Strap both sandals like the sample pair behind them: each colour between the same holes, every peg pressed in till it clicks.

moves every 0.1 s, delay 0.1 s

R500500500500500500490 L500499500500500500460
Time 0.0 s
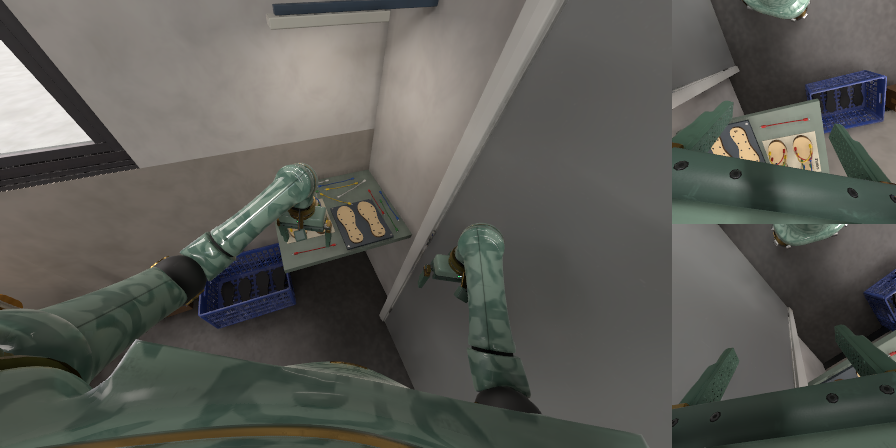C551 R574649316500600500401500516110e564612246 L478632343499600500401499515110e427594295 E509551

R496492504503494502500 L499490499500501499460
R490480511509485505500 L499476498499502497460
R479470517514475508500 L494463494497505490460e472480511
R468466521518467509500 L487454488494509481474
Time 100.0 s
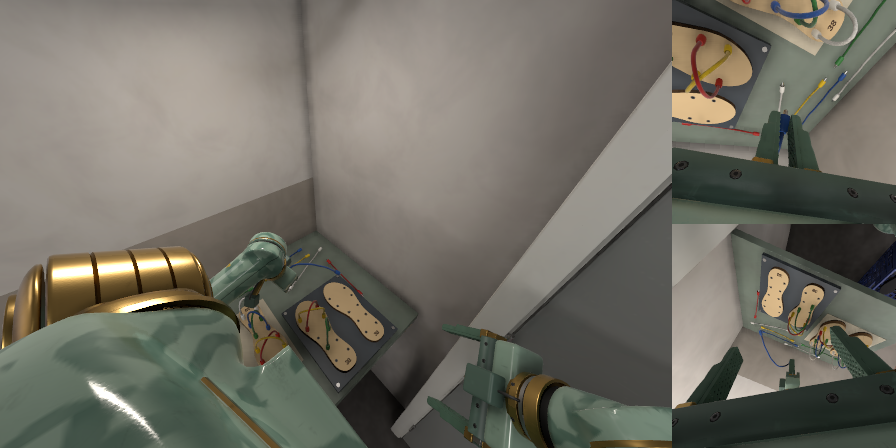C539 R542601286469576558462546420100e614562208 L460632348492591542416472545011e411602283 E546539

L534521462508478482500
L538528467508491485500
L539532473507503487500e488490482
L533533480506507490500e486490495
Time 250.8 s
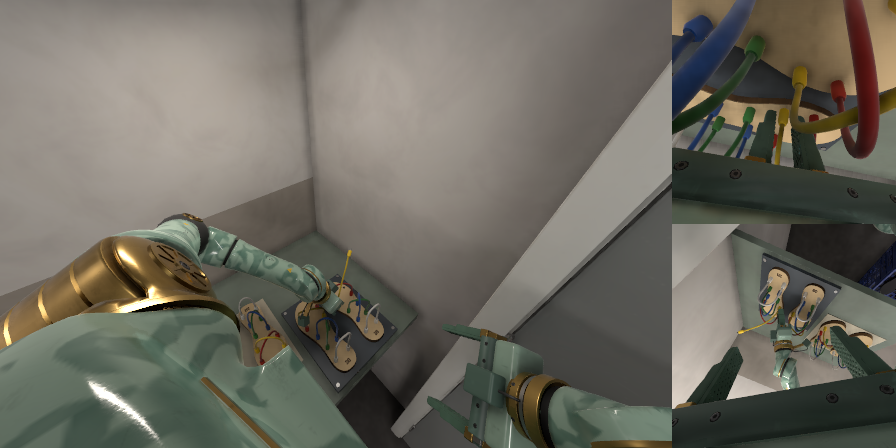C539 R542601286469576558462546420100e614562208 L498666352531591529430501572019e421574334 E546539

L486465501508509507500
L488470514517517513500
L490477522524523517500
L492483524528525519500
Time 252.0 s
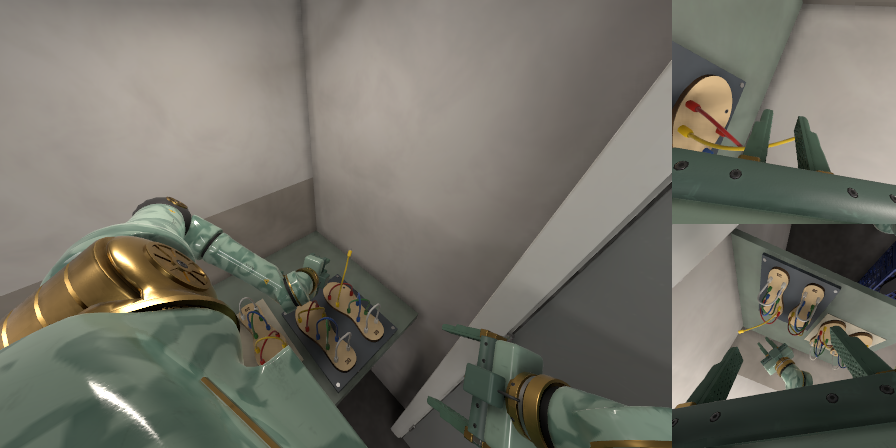C539 R542601286469576558462546420100e614562208 L490636369533549581531413540026e416566335 E546539

L510488507532523519500
L512490506532522519500
L512494505528518516500
L513499505522513512500
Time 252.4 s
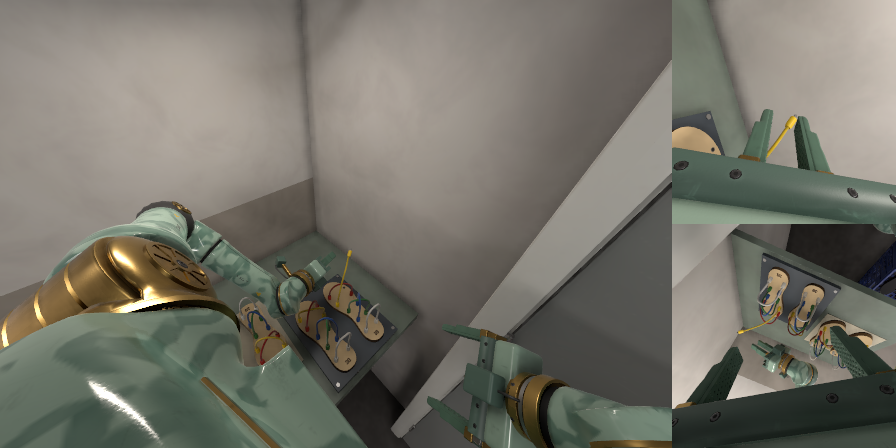C539 R542601286469576558462546420100e614562208 L494632373549525584558419490026e417568334 E546539

L515505506516509508500
L514508507512507506500
L509505505
L503502501
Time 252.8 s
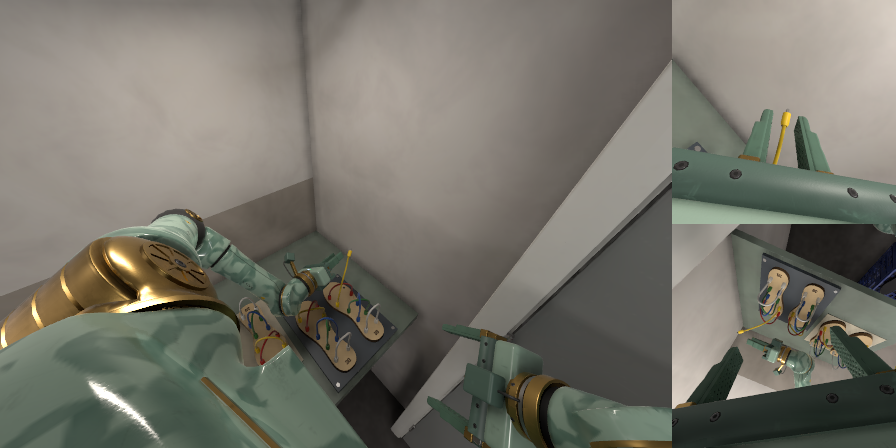C539 R542601286469576558462546420100e614562208 L500633376562508578565440454026e421573335 E546539

L500500500500500500500
hold
hold
L511503505502501500500
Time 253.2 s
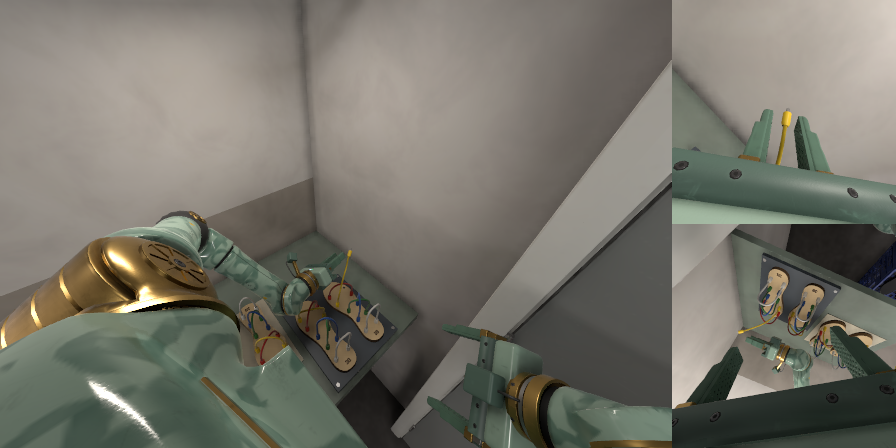C539 R542601286469576558462546420100e614562208 L501634376563507577565441452026e422573335 E546539

L522505510504502500500e519512504
L522505511
L514504508
L506502504500500500500
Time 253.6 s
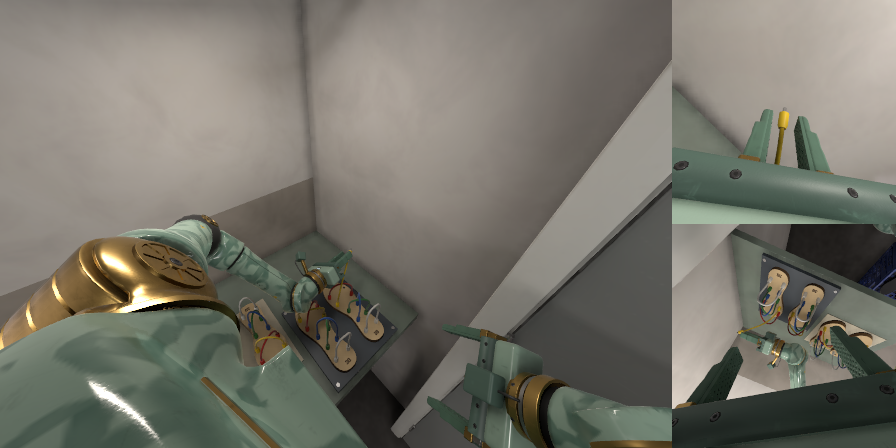C539 R542601286469576558462546420100e614562208 L508635380564504576564443449026e428577336 E546539

L501500501500500500474
hold
hold
hold
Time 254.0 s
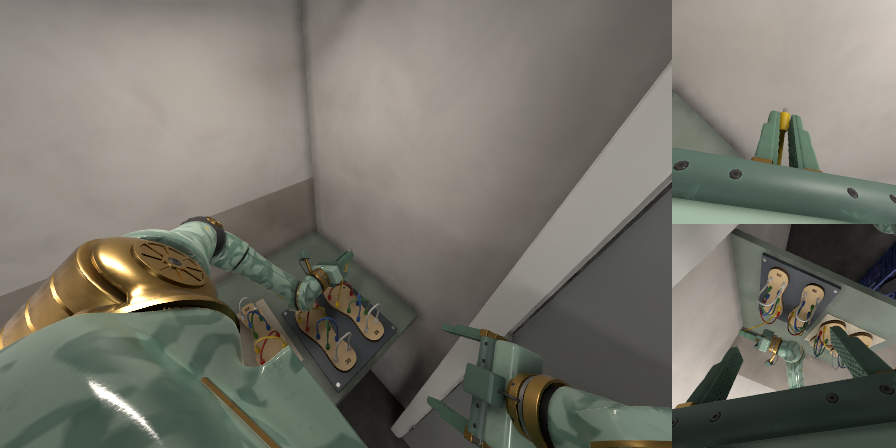C539 R542601286469576558462546420100e614562208 L510636381565504576564443449012e429578336 E546539

hold
L499500500497496503500
L499500500494491507500
L500501500491488510500
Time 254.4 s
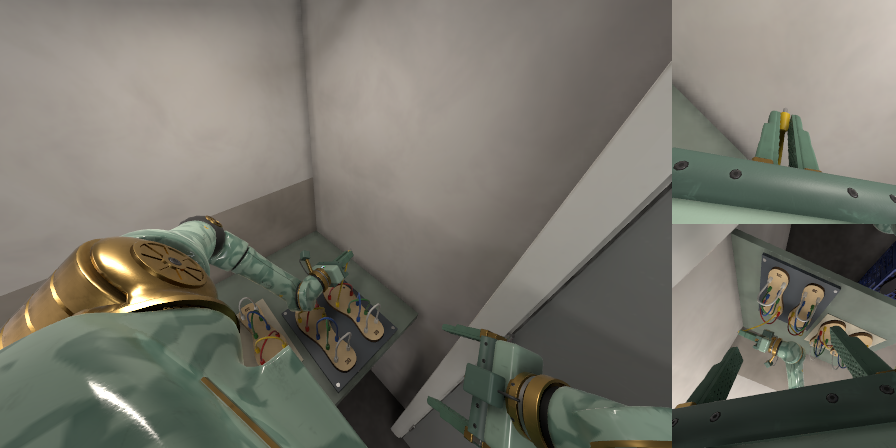C539 R542601286469576558462546420100e614562208 L509636381563507578566443451011e429577336 E546539

L500502500490487512500
L500503500489487512500
L500503500488488511500
L500503500487488511500
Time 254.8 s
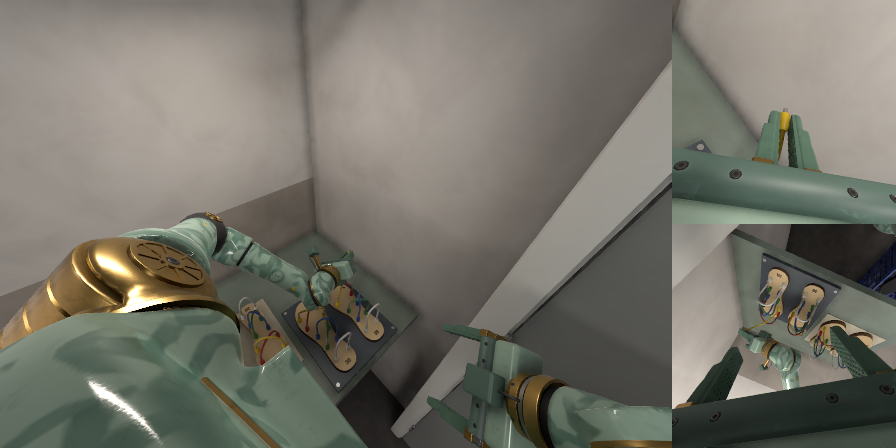C539 R542601286469576558462546420100e614562208 L509637381542530586584451476011e430576337 E546539

L499504499486488510500
L499505499485488510500e513497507
L499505499484489509500
L500505499482490508500
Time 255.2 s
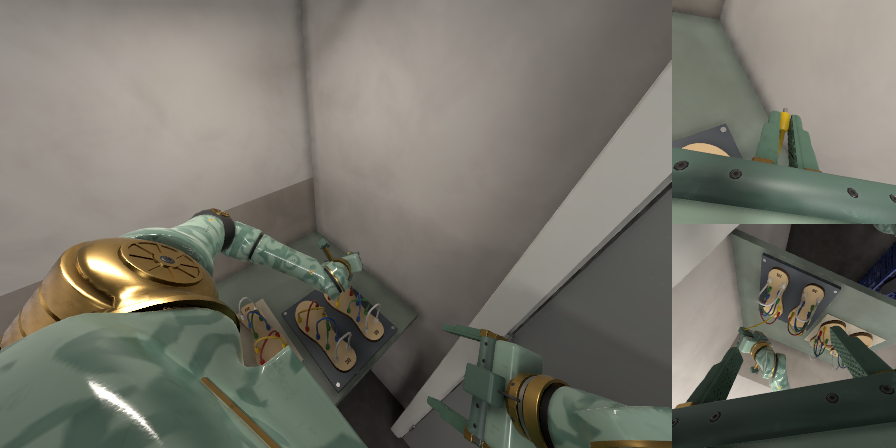C539 R542601286469576558462546420100e614562208 L509639381521552583592462500011e434576339 E546539

L500506499480490507500
L499506499479490506500
L499507498477491504500
L499508497474492500500
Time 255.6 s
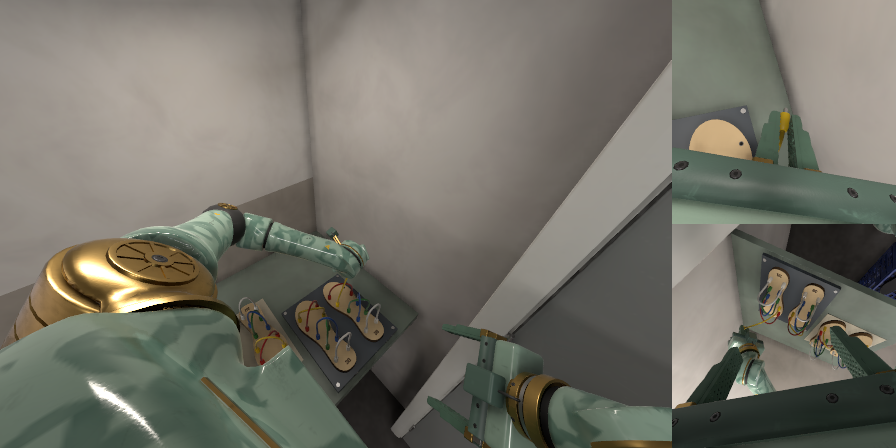C539 R542601286469576558462546420100e614562208 L509641380504575566594474523011e439574342 E546539

L498509496471492495500
L497510495470492489500
L497510494470493484500
L497509493472493481500
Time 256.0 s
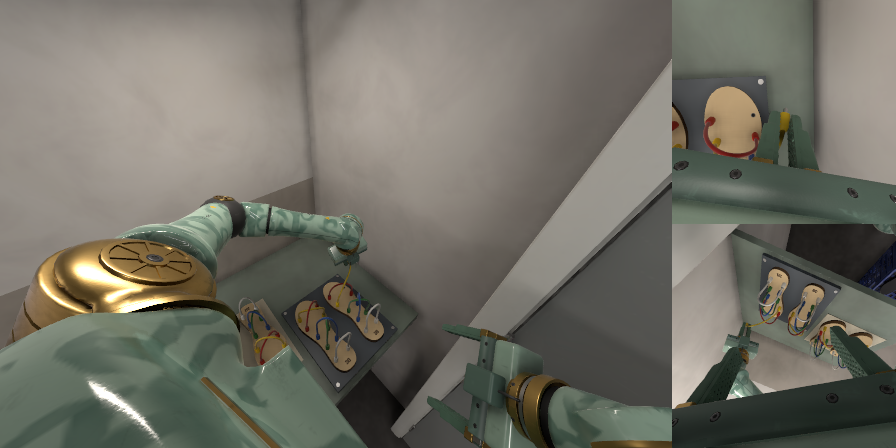C539 R542601286469576558462546420100e614562208 L508645379505594535589480541011e440570343 E546539

L497508492474492479500
L496508492476490481500
L496508493478489484500
L496509492477488487500
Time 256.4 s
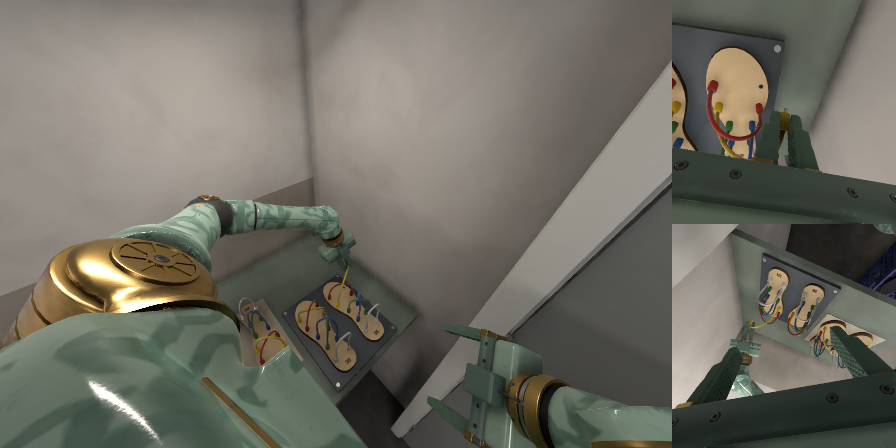C539 R542601286469576558462546420100e614562208 L507649376531595500576476561011e433569342 E546539

L496510491476486490500
L497516490476484495500
L497522491479485499500
L498524494487491501500
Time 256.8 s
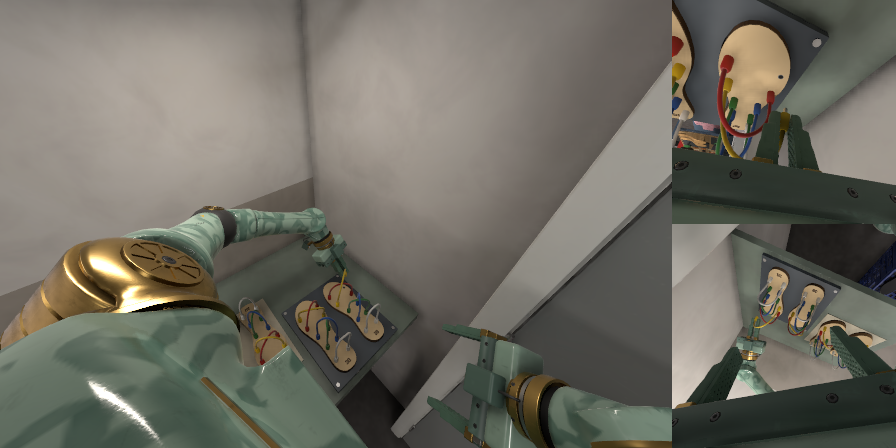C539 R542601286469576558462546420100e614562208 L506655373547585475555493583011e435574340 E546539

L499521497
L500513499
L499504499500500500500
hold
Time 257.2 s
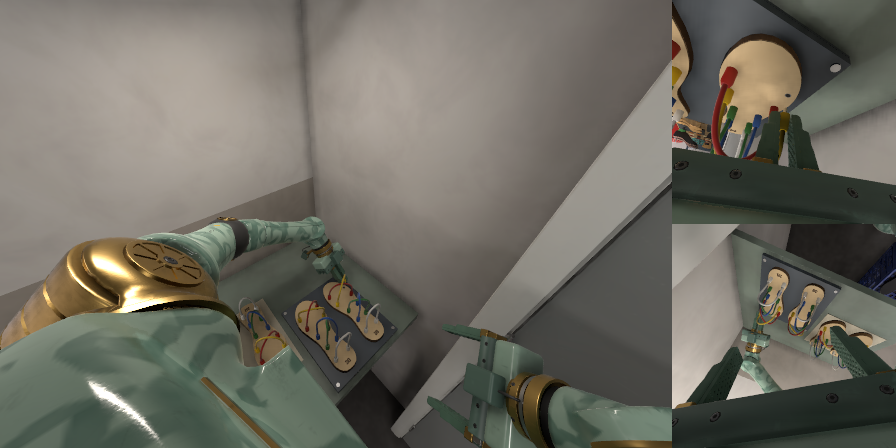C539 R542601286469576558462546420100e614562208 L505662372548583471551500586011e440580338 E546539

hold
L500505501502500502500
L500511501503500504500
L500511500
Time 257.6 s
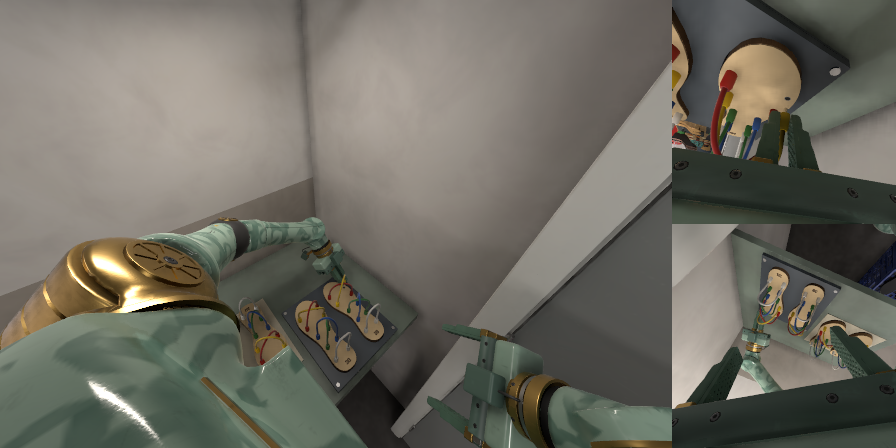C539 R542601286469576558462546420100e614562208 L505664372547584473551500586011e441581338 E546539

L500508500
L500506500
L500504499
L499503499
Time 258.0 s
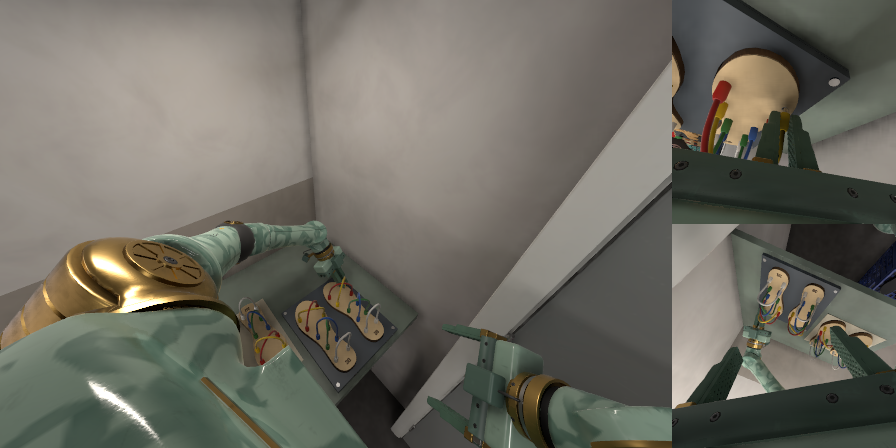C539 R542601286469576558462546420100e614562208 L505667372545585473551500586011e443582338 E546539

L499503499500500501500
hold
hold
L500506499
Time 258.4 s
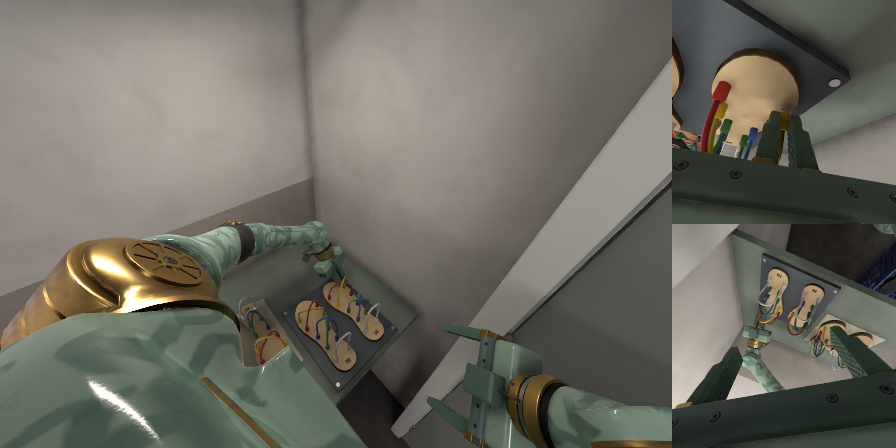C539 R542601286469576558462546420100e614562208 L505667373545585474551500586011e444583338 E546539

L500509499
L500511499
L500512499
L500512499
